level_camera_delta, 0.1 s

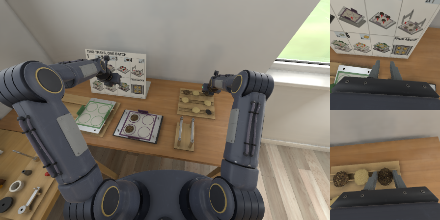R 307 672 658, 9 86 51, 99 0 -16, 44. L -291 541 602, 8 87 49, 99 0 -16, 28. Base. Camera 718, 0 80 60, 100 0 0

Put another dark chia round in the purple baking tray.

R478468484500498500499 L500500500 B500500500
